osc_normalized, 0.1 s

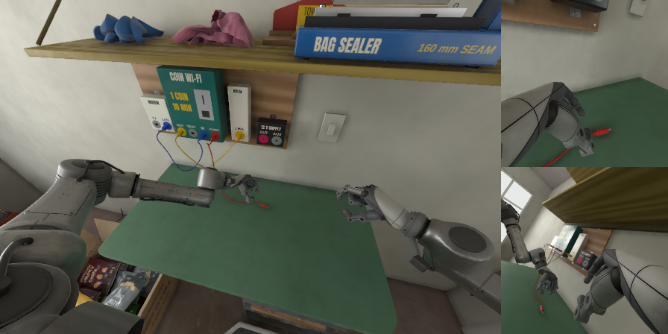R 503 -172 235, 33 63 -71, 53 50 69, 14, tips 16 29 122, 18 72 124, 7 47 80, -11 44 71. L 625 109 51, -13 -63 -77, -98 21 0, 14, tips 16 -29 122, 18 -72 123, 7 -47 80, -11 -43 71. Base. Head 13 42. Camera 136 18 672, 72 17 -67, 23 -97 0

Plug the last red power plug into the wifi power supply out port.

[-0.007, -0.059, -0.019, 0.053, 0.121, -0.088, 0.72, 0.000, 0.000, 0.000, 0.000, 0.000, 0.000, 0.000, 0.000, 0.000, 0.000, 0.000, 0.000, 0.000, 0.000, 0.000, 0.000, 0.000, 0.000, 0.71, 0.000, 0.000, 0.000, 0.000, 0.000, 0.000, 0.000, 0.000, 0.000, 0.000, 0.000, 0.000, 0.000, 0.000, 0.000, 0.000, 0.000]
